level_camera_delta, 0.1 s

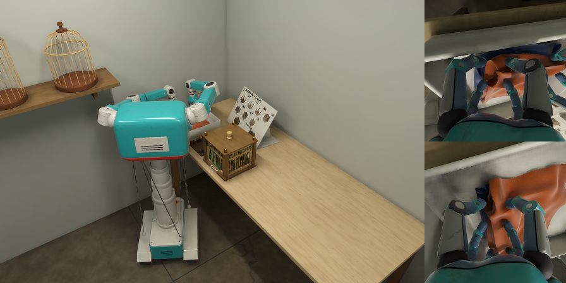R -165 1290 2192, 9 99 -14, -44 -9 -90, 47, tips 0 -30 123, 30 0 123, 0 30 123, -30 0 123. L -284 1293 2135, 28 96 -2, 28 -6 96, 47, tips 0 30 124, 30 0 123, 0 -30 123, -31 0 123. Base. Camera 1353, -1 59 81, 100 2 0

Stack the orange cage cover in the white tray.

R501499501501500500499t500500501i500500500m500500500r500500501 L499499500500500501499t500500500i500500500m500501501r500500500 B500500500
